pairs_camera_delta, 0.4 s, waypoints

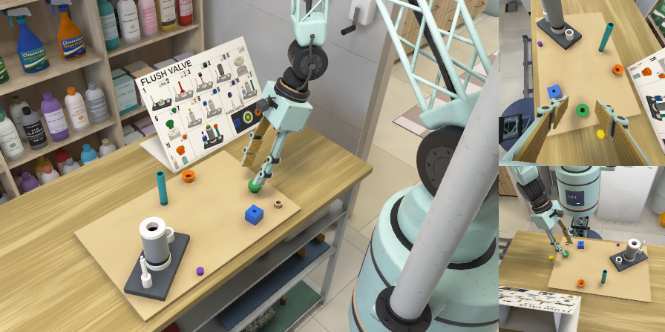R 15 6 1244, -37 78 50, -40 -62 67, 71. Camera 946, 3 -74 -67

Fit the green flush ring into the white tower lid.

position x=+13 y=+9 z=+27 rotation rx=+0.7 ry=+0.7 rz=-0.5
